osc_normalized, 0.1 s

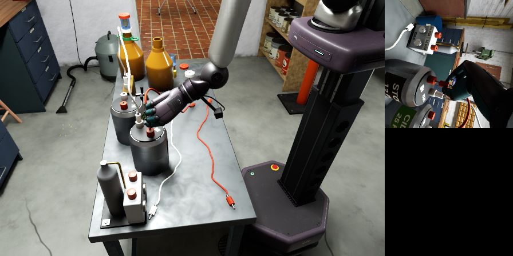R 678 47 226, 54 -58 -60, 72 70 -3, 5, tips 17 32 124, 16 58 126, 7 45 62, -10 44 55, -22 42 51. Base. Camera 754 671 726, -24 -72 -65, -95 32 0

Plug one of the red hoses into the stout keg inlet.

[0.000, 0.000, 0.000, 0.000, 0.000, 0.000, 1.00, 0.000, 0.000, 0.000, 0.000, 0.000, 0.000, 0.000, 0.000, 0.000, 0.000, 0.000, 0.000, 0.000, 0.000, 0.000, 0.000, 0.000, 0.000]
